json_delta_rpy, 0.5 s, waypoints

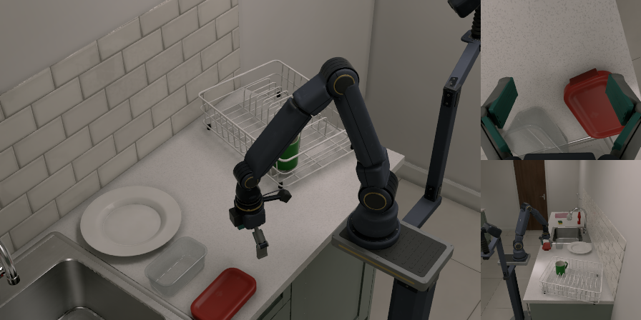R 325 213 86, 0 -6 -100, -90 43 -3, 96. Camera -458 1197 1394, 49 -59 -64, -78 -62 -3

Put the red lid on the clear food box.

{"arm": {"position": {"x": -26.8, "y": 64.6, "z": -18.1}, "rotation": {"roll": 0.4, "pitch": 0.3, "yaw": 4.3}}}
